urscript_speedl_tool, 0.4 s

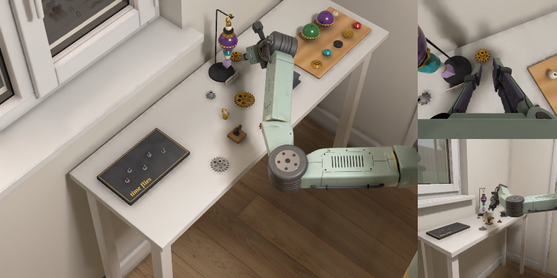R 138 1483 1488, -28 74 61, 91 0 42, 22. Camera 1541, 1 79 62, 100 -1 0

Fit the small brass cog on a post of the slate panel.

speedl(in_tool([0.040, 0.018, 0.012, 0.01, -0.11, -0.01]), a=5)
rq_move(208)
